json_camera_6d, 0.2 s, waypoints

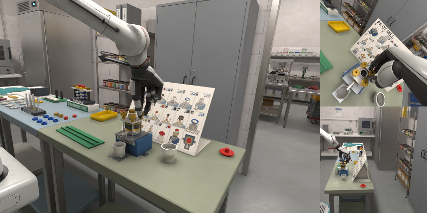R -77 20 736, -6 97 25, 30 -22 93, 13, tips 17 49 175, 34 83 177, 8 83 177, -14 58 83, -30 58 75. Base. Camera 371, 5 -97 -25
{"arm": {"position": [-0.077, 0.020, 0.736], "rotation": [-0.954, -0.127, 0.273, 0.296, -0.219, 0.930], "gripper": 0.013, "thumb": [0.017, 0.049, 0.175], "index": [0.034, 0.083, 0.177], "middle": [0.008, 0.083, 0.177], "ring": [-0.014, 0.058, 0.083], "little": [-0.030, 0.058, 0.075]}, "base": [0.000, 0.000, 0.000]}

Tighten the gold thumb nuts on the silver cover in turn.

{"arm": {"position": [-0.076, 0.018, 0.736], "rotation": [-0.925, -0.138, 0.355, 0.378, -0.211, 0.902], "gripper": 0.000, "thumb": [0.028, 0.088, 0.158], "index": [0.030, 0.063, 0.169], "middle": [0.007, 0.065, 0.168], "ring": [-0.015, 0.059, 0.081], "little": [-0.030, 0.059, 0.072]}, "base": [0.000, 0.000, 0.000]}
